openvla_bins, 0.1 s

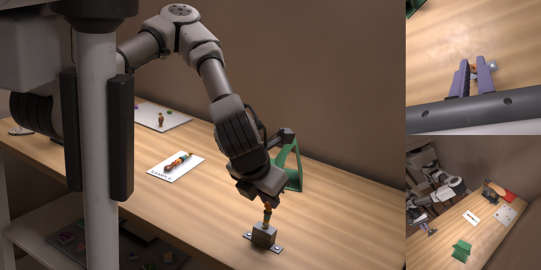R 137 132 868, 36 59 72, 70 34 -63, 12. Base. Camera 572, 9 -91 -41

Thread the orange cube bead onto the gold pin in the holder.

128 128 128 128 128 128 58 128 128 128
